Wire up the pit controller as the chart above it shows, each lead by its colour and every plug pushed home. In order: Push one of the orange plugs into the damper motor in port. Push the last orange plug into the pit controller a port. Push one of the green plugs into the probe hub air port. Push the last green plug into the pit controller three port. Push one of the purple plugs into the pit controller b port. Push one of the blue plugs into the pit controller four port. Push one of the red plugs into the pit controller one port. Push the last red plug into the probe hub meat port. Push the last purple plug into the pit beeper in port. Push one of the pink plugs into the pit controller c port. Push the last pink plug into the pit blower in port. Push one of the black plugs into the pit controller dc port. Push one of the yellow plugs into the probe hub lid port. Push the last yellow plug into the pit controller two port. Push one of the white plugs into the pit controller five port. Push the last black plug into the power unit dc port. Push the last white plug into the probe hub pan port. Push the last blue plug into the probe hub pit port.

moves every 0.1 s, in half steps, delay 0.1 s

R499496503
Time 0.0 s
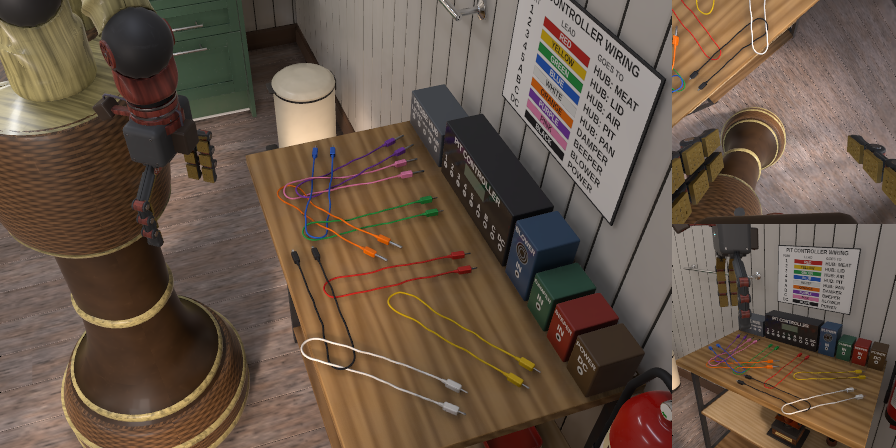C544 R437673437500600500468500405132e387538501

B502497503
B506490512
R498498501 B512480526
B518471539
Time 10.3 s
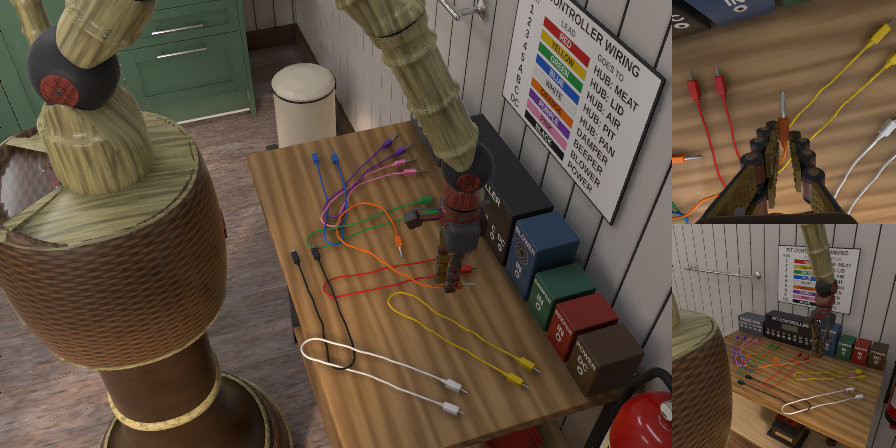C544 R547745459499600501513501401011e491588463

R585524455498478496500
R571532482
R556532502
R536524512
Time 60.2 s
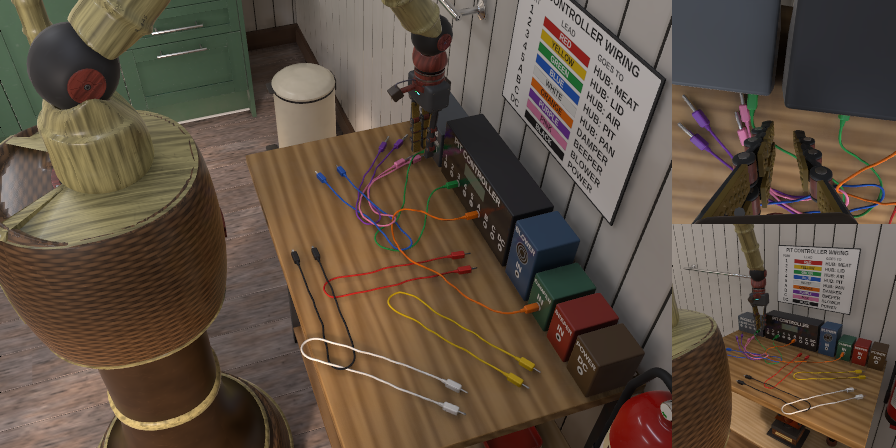C544 R541745563502600498549497413021e483595524

R452502618496442497500
R456512607498450496500
R465530581499464498500
R478544552501478497500
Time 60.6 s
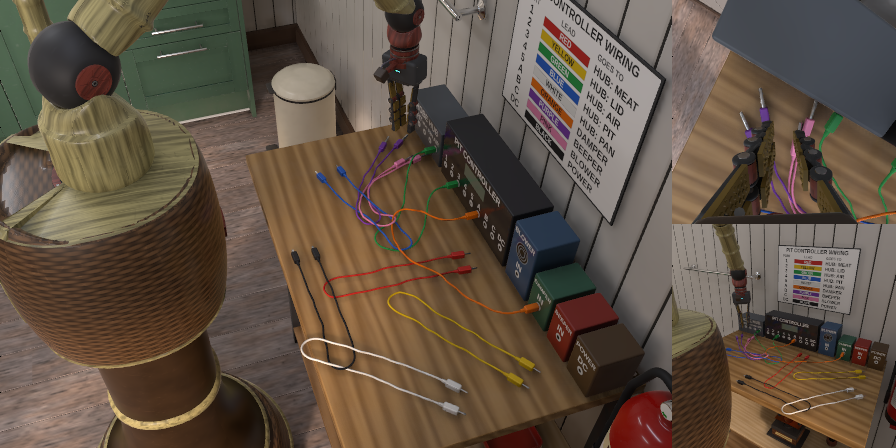C544 R532747586505600496578493438021e476600539

R489546523502490499500
R496534506
R499516498502500499500
R497504495
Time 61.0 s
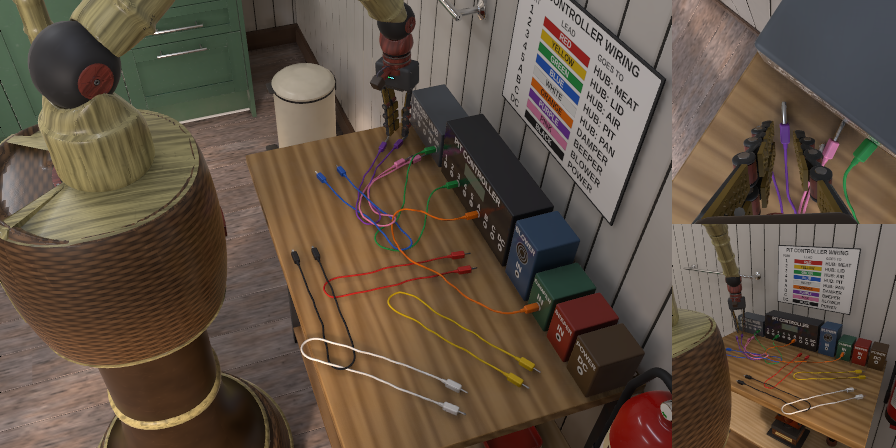C544 R530755592506600496582493444021e474608544

hold
hold
R499496498
hold
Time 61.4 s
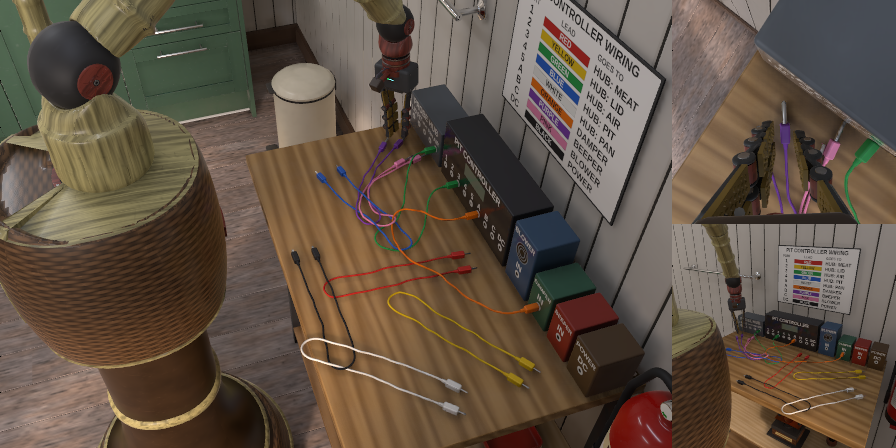C544 R530756591506600496582493444021e474609544

hold
hold
R501496497
hold
R499496498
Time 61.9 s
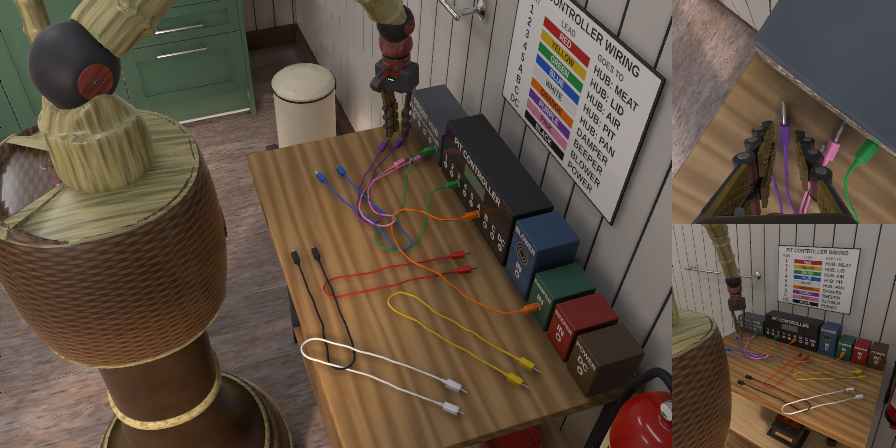C544 R530756591506600496582493443021e474609544

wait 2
R498496496500500500503
R501500497
R505504496
R505508497
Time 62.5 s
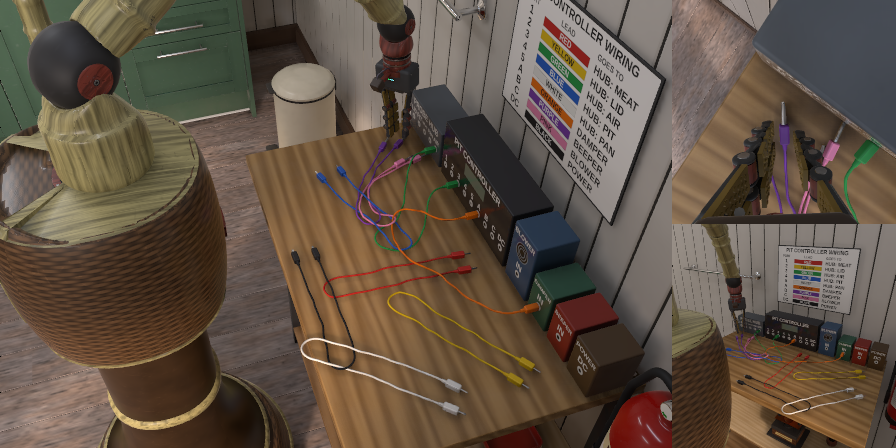C544 R531756591506600496582493443021e475610544

R504508498
R501508497
R498508496
R498508496
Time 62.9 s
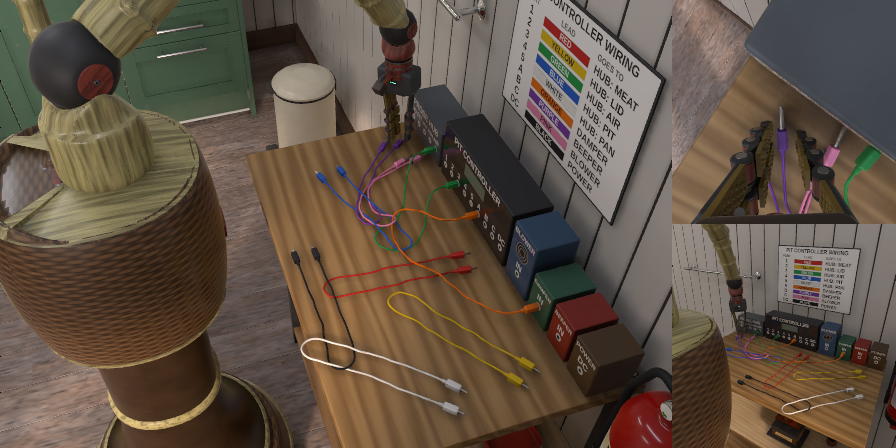C544 R532759591506600496582493443024e475612544

R498508496
R497506495
R496500491
R492496488
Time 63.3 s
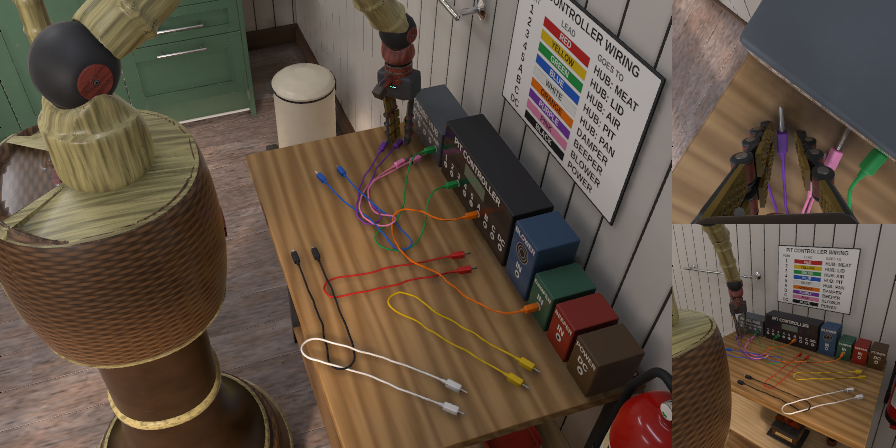C544 R532761591506600496582493443024e476614545

R492494488
R491498486
R492500488
R491502486
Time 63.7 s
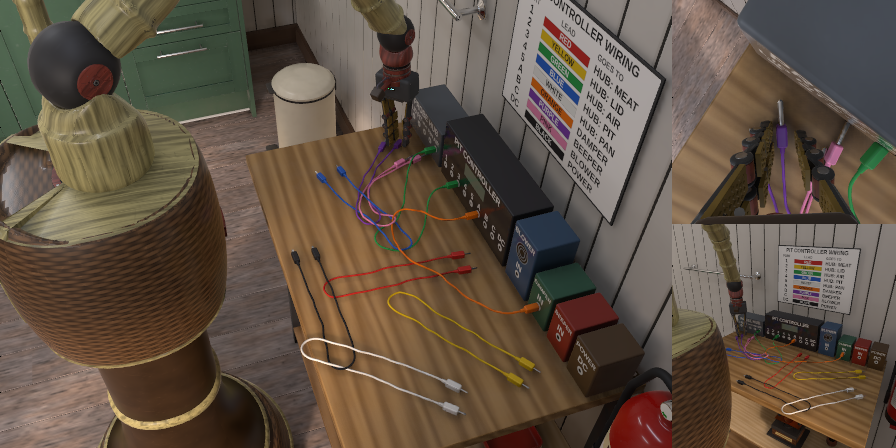C544 R530761589506600496582493443024e475612544

R490502487
R489504485
hold
hold
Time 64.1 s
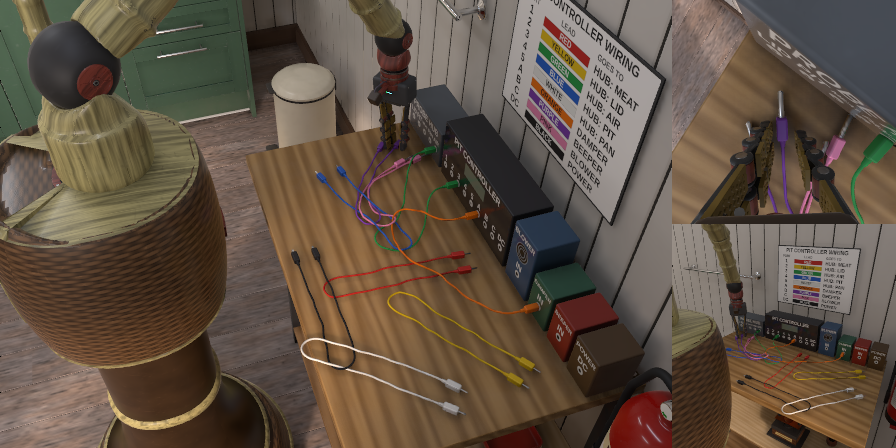C544 R529762587506600496582493443024e475612544

R499494498500500500475
R499496498
hold
hold
hold
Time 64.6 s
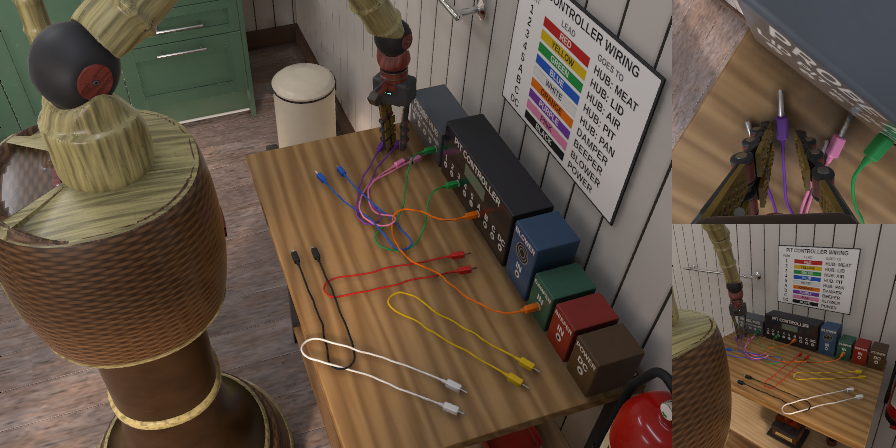C544 R529762587506600496582493443024e475612544

hold
hold
hold
hold
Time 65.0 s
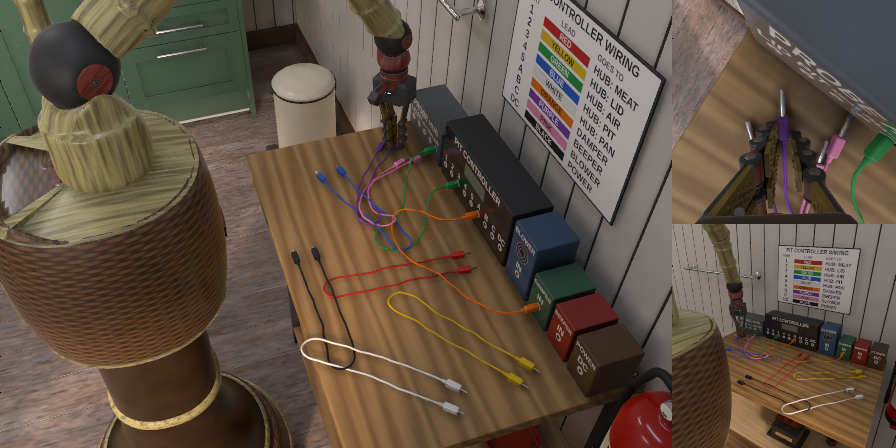C544 R529762587506600496582493443012e475612544

hold
hold
hold
R498472496
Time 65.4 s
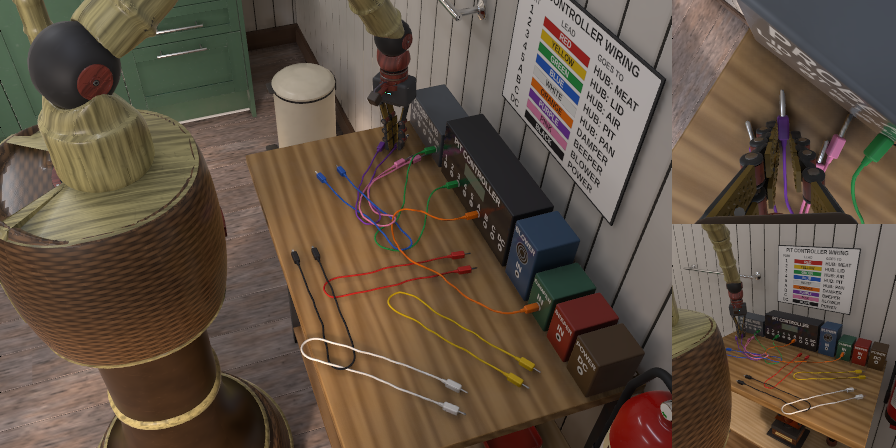C544 R529762587506600496582493443011e475612544

R499448494502502499500
R504418476502506499500
R506412446501512502500
R513426410502520504500
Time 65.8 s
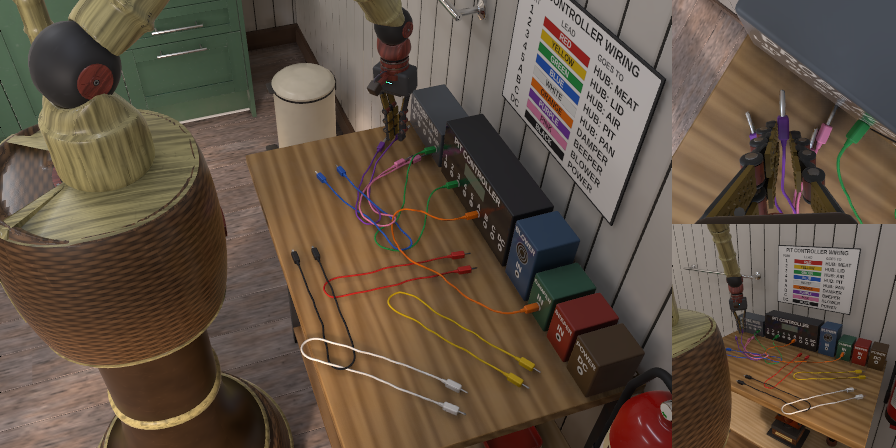C544 R529752584506600497581493441011e474604541

R517458381500526504500
R520484364500530504500
R522494364502532504500
R519496363502534504500
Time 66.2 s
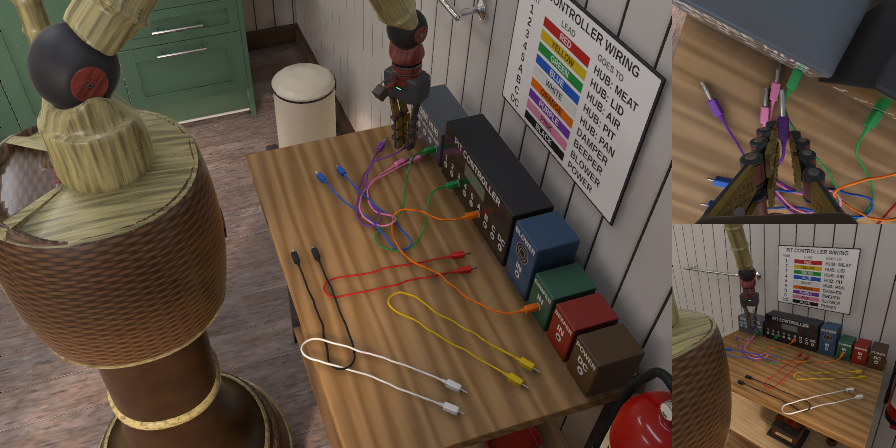C544 R533744562504600497569496428011e478592529

R518496361501536502500
R516496362501536502500
R519496363501534502500
R520498364501532502500
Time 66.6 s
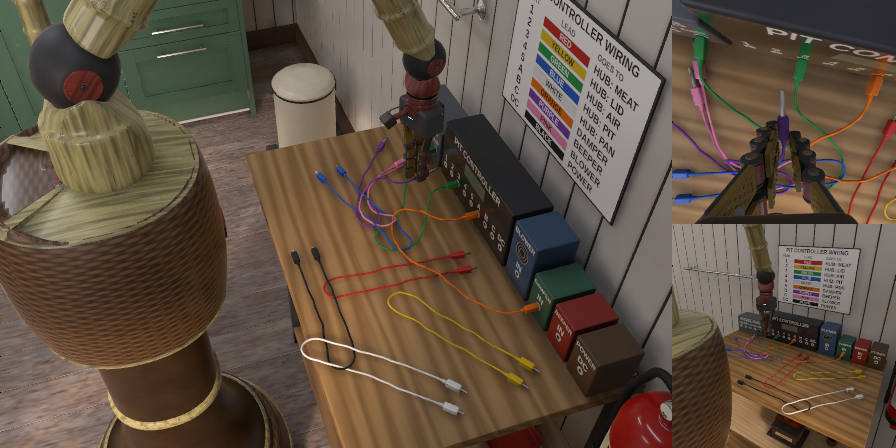C544 R537744534501600499549498413011e483587513

R526500368503528501500
R537512381500522500500
R546524401500518500500
R554534441
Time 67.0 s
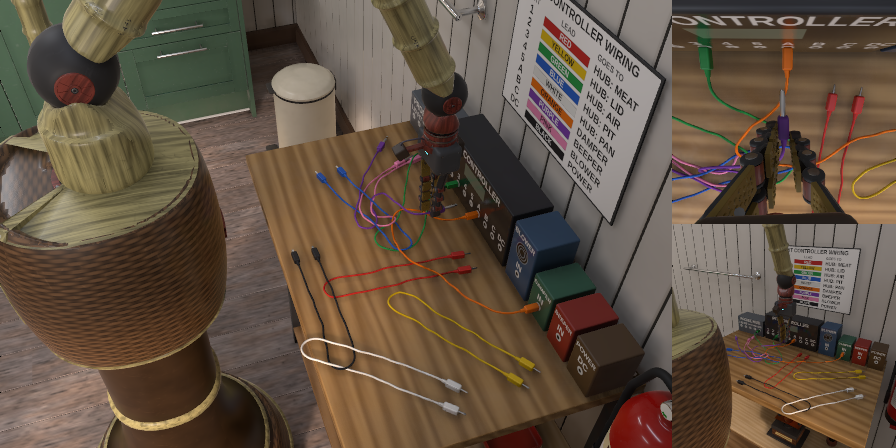C544 R544746509500600500532500405011e489587496

R555536481
R541530503
R526520508
R512506506
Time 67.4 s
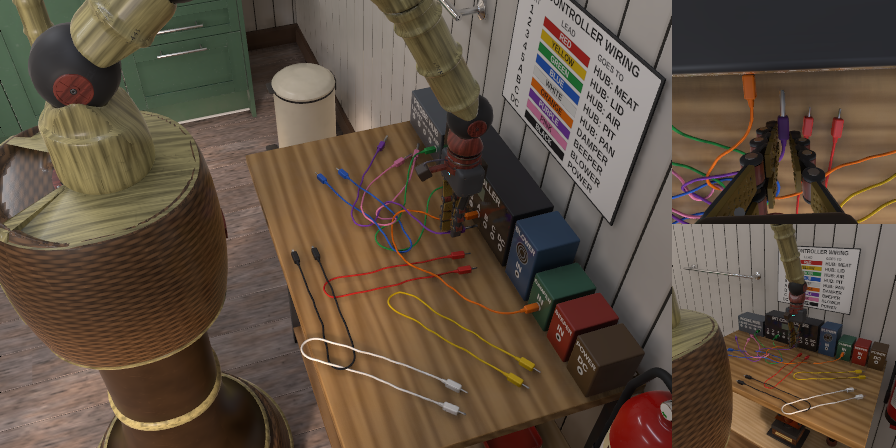C544 R554753505499600500530500405011e495596492

hold
hold
hold
hold
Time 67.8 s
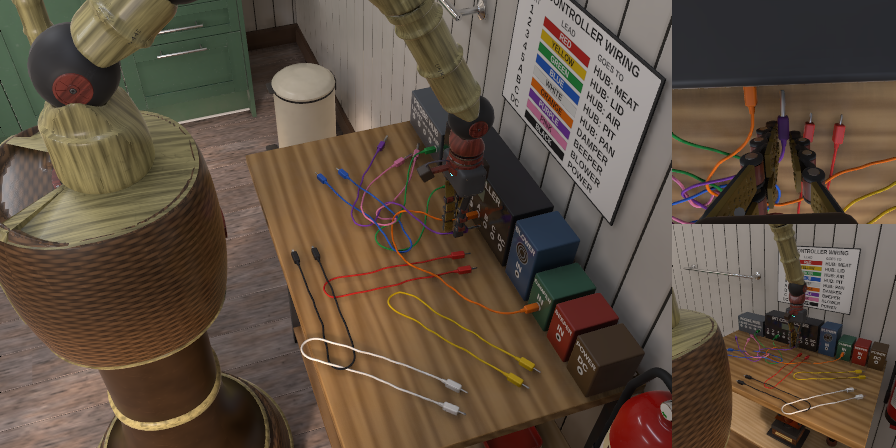C544 R555754505500600500530500405011e496598492

hold
hold
hold
R497496499
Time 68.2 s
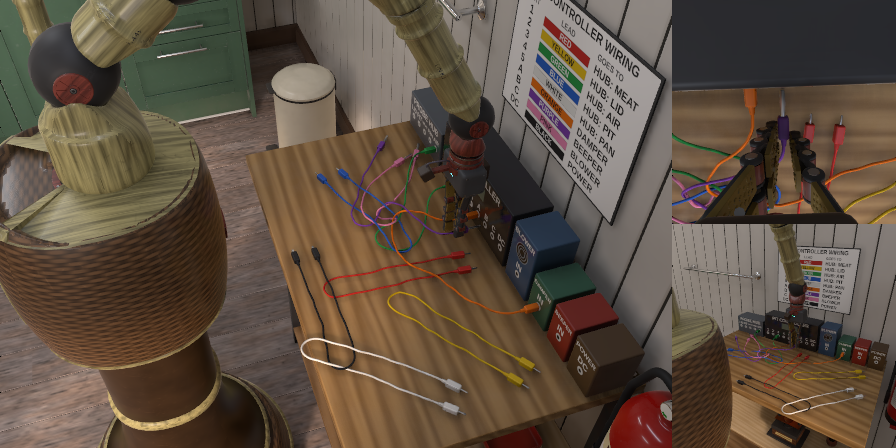C544 R555754505500600500530500405011e496598492

hold
hold
hold
hold
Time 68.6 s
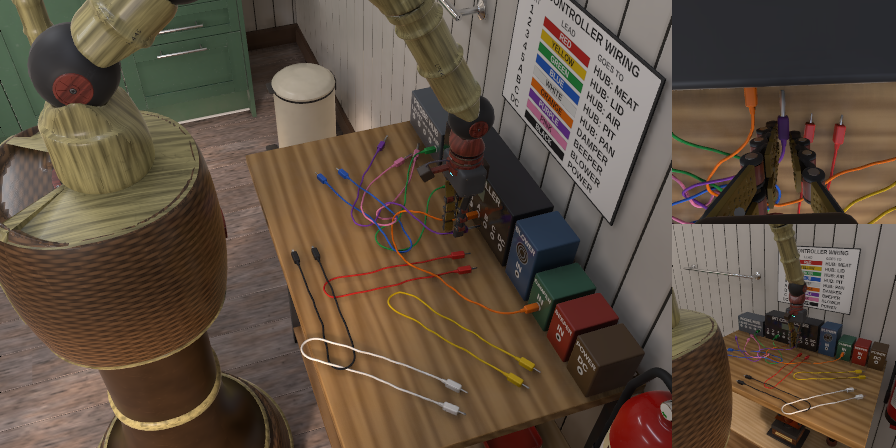C544 R555754506500600500530500405011e496598492

hold
hold
hold
R500496500
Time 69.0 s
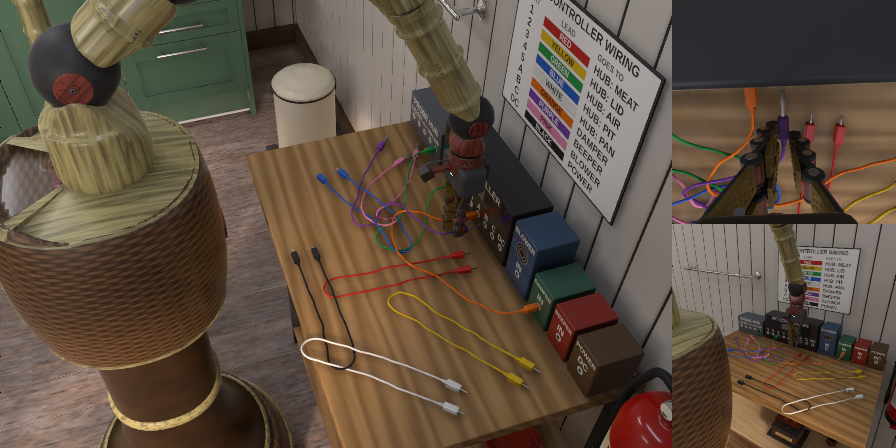C544 R555754506500600500530500405011e496598492

R504496500499498503500
R510496502
R512496501
R510496502
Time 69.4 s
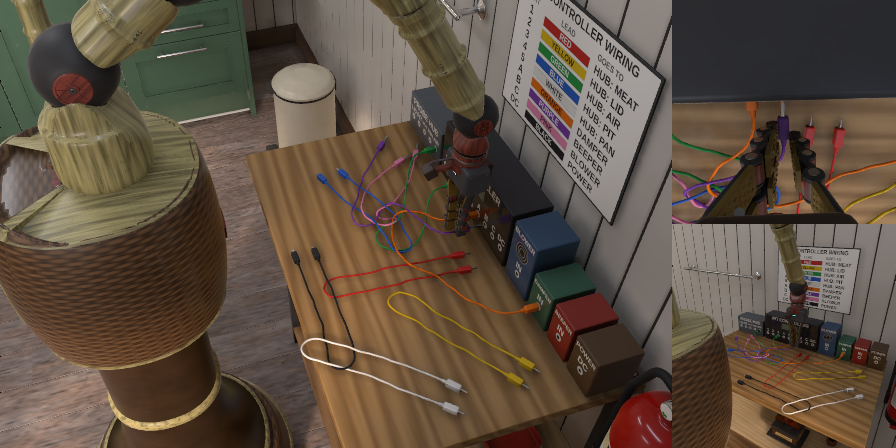C544 R556754506499600499531500405011e496599493

R510496502
R510496502
R510496502
R512496501
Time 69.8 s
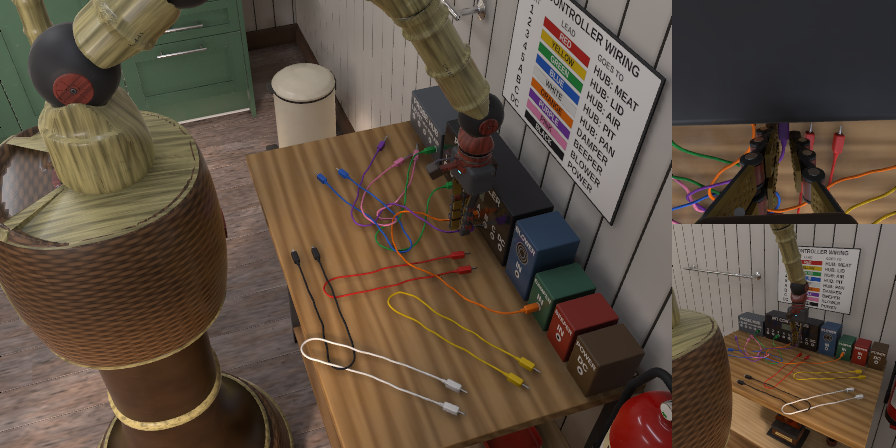C544 R559754507499600499531500405011e497600493

R512496501
R510496502
R512496503
R515496504
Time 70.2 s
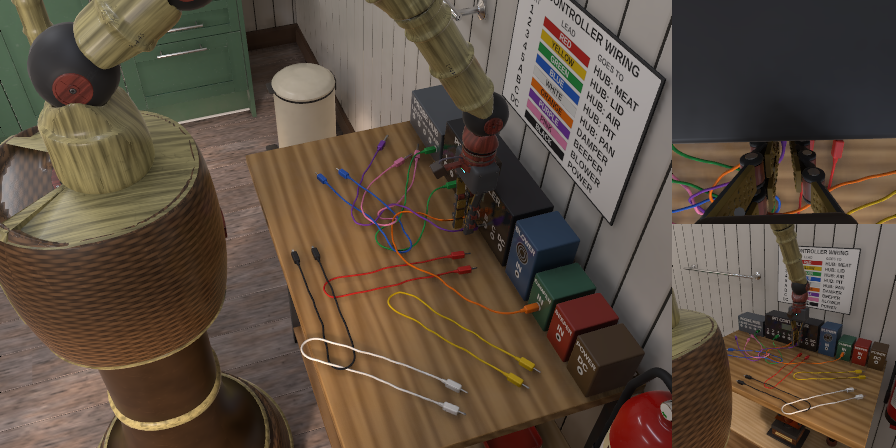C544 R560754507498600499531500405011e498601493

R515496504
R514496502
R517496503
R520496504
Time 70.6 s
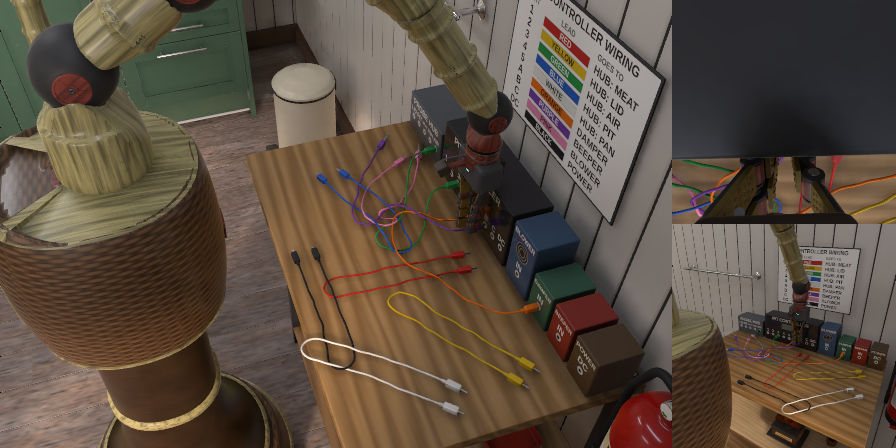C544 R562754508498600499531500405011e498603493

R522496505
R522496505
R520496504
R518496505
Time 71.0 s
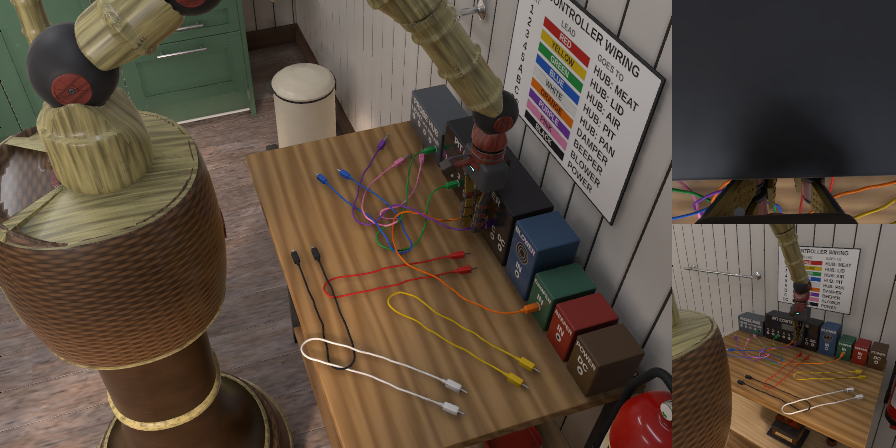C544 R565754508498600499531500405011e499605494

R522496505
R528496507
R500498500501500497500
R499496498
